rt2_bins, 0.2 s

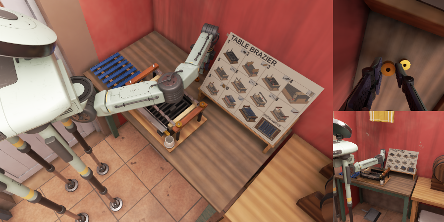R 867 71 66, 1 0 -100, -83 -56 -1, 25. Base. Camera 281 -621 1022, 25 48 -84, 89 -46 0

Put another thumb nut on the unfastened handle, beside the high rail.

0 98 136 147 129 128 149 210 128 128 128
